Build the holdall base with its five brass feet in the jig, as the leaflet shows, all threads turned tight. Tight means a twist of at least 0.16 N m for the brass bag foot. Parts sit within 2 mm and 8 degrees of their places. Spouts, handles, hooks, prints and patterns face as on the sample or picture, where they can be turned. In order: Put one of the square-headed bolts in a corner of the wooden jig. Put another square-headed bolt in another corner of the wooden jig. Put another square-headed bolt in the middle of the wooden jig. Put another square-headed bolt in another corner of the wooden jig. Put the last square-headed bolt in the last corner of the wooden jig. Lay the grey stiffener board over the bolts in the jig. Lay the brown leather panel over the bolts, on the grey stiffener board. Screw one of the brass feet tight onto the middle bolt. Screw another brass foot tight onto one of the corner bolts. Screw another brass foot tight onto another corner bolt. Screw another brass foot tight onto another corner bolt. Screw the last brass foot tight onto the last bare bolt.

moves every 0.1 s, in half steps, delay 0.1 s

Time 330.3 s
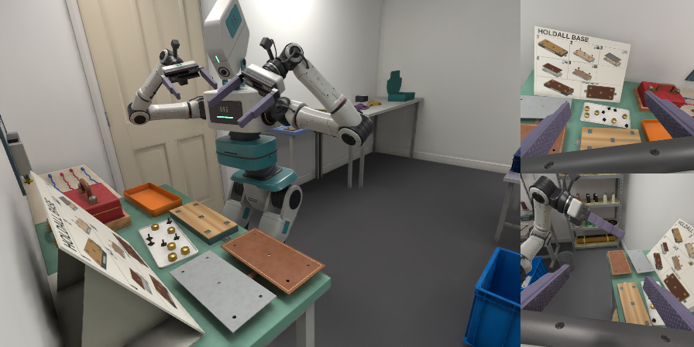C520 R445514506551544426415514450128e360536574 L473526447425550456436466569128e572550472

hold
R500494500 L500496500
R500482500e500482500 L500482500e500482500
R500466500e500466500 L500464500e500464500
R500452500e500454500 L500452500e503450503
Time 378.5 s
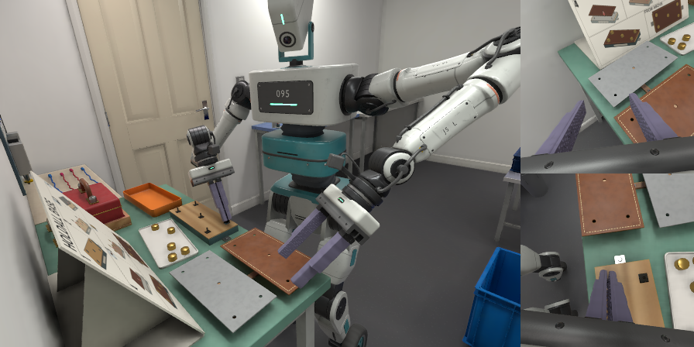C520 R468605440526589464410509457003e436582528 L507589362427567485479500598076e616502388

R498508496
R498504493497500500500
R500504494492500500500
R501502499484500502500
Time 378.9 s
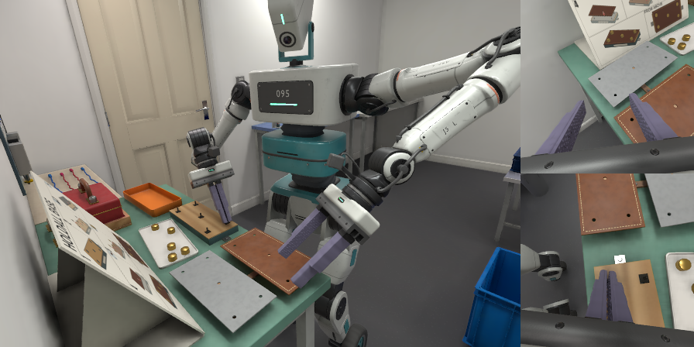C520 R468606440527589463411508456003e436582529 L507589362427567485479500598076e616502388

R501502499477502501500
R500502500477500501500
R500502500483500501500
R500502500492500500500
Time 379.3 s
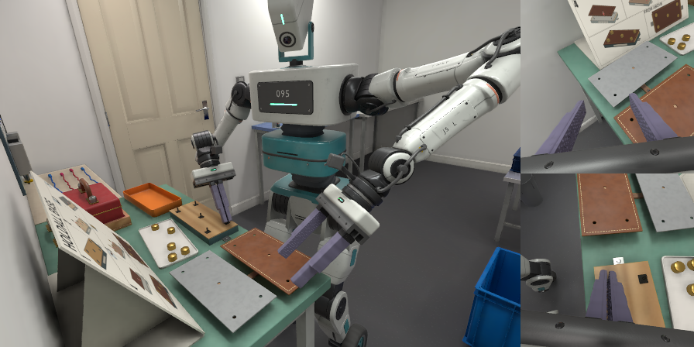C520 R468606440526583450411500455003e438583539 L507589362427567485479500598076e616502388

R500502500496500499500
hold
hold
hold
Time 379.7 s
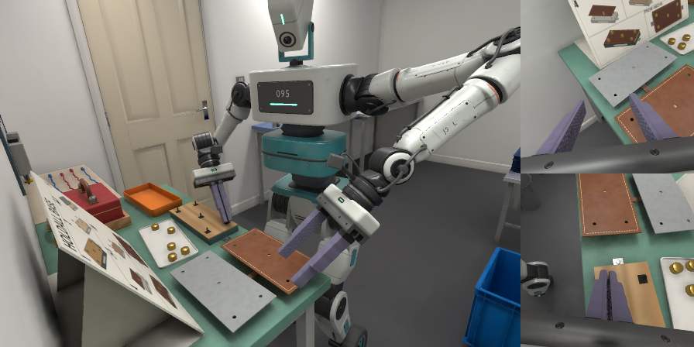C520 R468606440526581447411499455003e439583543 L507589362427567485479500598076e616502388

L498498496
L500492489497500503500e499494501
L501482476493498507500e509500505
L503472465490496510500e516504509
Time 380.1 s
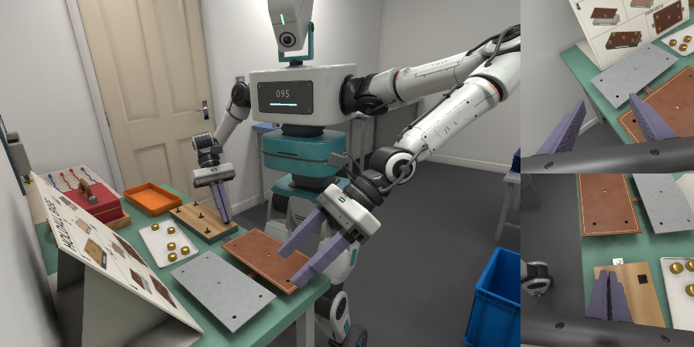C520 R468606440526581447411499455003e439583543 L507588360426565483479501598076e616501388

L501460455488494513500e520506511
L504452446485494516500
L507442440484494520500
L511434439481494523500
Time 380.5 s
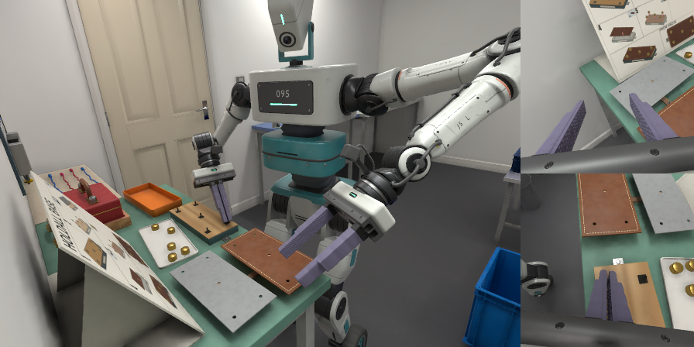C520 R468606440526581447411499455003e439583543 L507579350420555474474508596076e620502390

L514428439480496525500e540532521
L518424443480498528500e537534521
L522422450478500529500
L524424460477502528500e536544523
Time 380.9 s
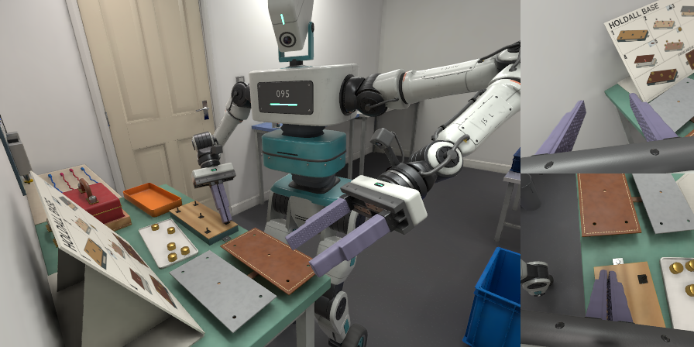C520 R468606440526581447411499455003e439583543 L510563337412534466470516594076e627507394

L522430471478506526500e529550519
L521440484481510526500e525556518
L517454497481514523500e519562515
L510466510482518519500e512566514
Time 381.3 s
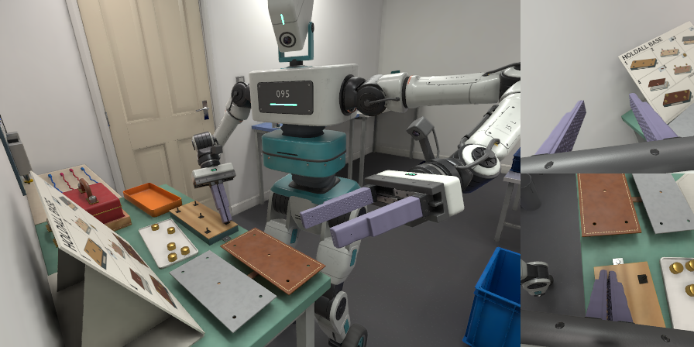C520 R468606440526581447411500455003e439583543 L515548332406510468471525593076e633516398

Re501502501 L502484524485522516500e503570506
L493500534488528510500e494574503
L480516545487532505500
L471536552490534499500
